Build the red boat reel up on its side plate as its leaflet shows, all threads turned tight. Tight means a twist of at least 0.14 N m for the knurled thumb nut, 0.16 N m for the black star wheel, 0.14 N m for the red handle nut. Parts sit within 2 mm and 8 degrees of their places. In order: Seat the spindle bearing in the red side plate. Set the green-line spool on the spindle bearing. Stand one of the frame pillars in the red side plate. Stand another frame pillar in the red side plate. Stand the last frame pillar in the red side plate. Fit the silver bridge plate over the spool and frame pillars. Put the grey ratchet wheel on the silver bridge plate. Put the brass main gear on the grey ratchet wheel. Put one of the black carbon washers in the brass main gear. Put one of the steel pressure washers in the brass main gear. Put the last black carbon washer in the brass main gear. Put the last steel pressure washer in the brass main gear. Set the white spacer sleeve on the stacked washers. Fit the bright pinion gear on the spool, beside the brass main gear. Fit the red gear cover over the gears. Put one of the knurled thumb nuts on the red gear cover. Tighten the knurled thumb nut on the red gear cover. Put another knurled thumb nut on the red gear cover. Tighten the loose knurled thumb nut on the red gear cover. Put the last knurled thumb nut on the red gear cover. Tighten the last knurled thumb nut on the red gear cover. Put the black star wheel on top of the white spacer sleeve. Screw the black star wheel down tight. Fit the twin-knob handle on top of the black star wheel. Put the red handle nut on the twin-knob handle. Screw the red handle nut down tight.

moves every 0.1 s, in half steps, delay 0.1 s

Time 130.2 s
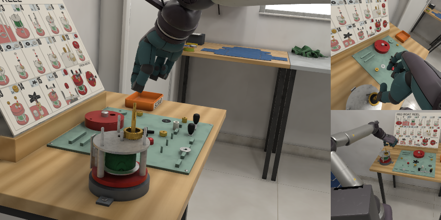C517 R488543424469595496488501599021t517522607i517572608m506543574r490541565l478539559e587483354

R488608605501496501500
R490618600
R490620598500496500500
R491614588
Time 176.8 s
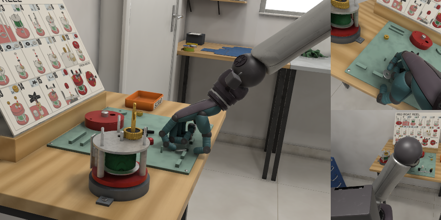C517 R517583446493595469402500521024t516519606i517572608m506544574r490540565l479540559e613477447

R501462499i501496499r500500497
R501472499t501500500i500500501m500500501r500500501l500500501
R500482500t501500500i500503501m500500502l500500502
Ri499503501r500500502
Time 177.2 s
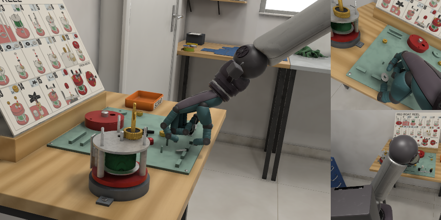C517 R517578446493595470402499521020t516522606i517569607m506544573r490540565l478539558e614474442

hold
hold
hold
R501492499503496497500
R500484500506490497500
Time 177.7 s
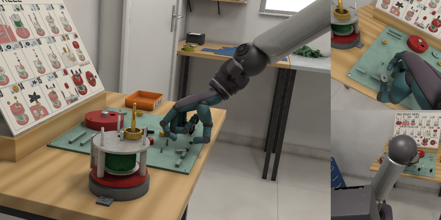C517 R517577446493595469402500521021t517522606i517572608m506544574r490540566l478540560e614474442

R500482500511482494500
R499486501514474492500
R497492500518468490500
R494496500521464490500
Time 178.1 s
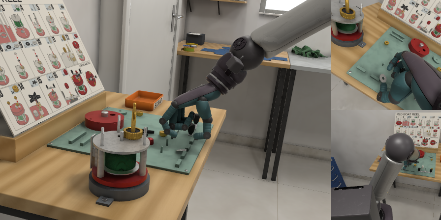C517 R517575447499597474401502511021t517522606i517572608m506544574r490540566l478540560e613473439

R494500500523462492500
R497500500523460492500
R497502500524460493500
R497502500524460493500
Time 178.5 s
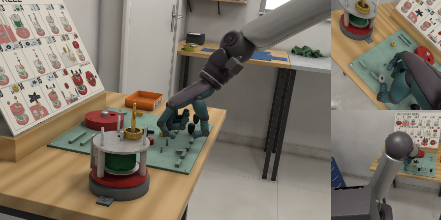C517 R516575447508599487401507492021t517522606i517572608m506544574r490540566l478540560e609473439

R499504499521464496500
R499504499518470496500
R500504500516476499500
R501504499511484500500
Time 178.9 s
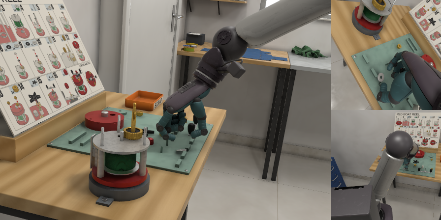C517 R516576448512599499404511474021t517522606i517572608m506544574r490540566l478540560e607473439

R501504499506490500500
R501502499503494500500
hold
hold
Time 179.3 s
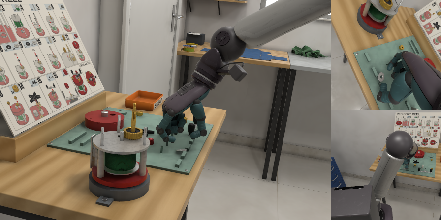C517 R516577448512599504406512469021t517522606i517572608m506544574r490540566l478540560e606474439

hold
R521502493500496500500
R540506486500492500500
R548510483500490500500
R544512485500490500500
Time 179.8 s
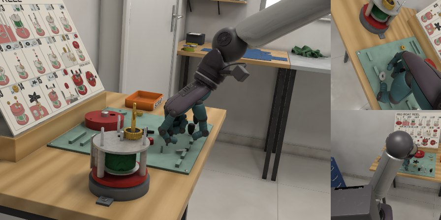C517 R518577447512599504406512467021t517522606i517572608m506544574r490540566l478540560e607473439

R531516489500492500500
R517518494
R506514503
R499510510
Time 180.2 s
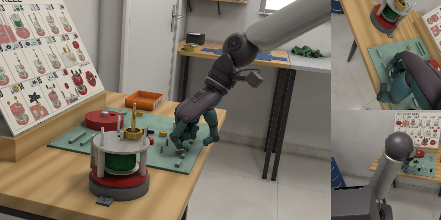C517 R523579445511599505408512463021t517522606i517572608m506544574r490540566l478540560e611473439

R496504516
R494502520
R494500517
R494502514
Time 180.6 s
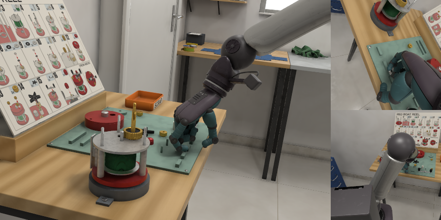C517 R523581447511599505408513462021t517522606i517572608m506544574r490540566l478540560e610474441

R497504511
R497502508
R499494507
R497484503
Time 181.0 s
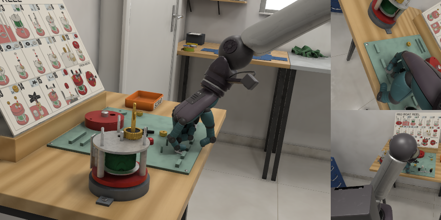C517 R522581449512599505408513463021t517522606i517572608m506544574r490540566l478540560e609475442

R484480499
R473482496
R465486493
R466488494
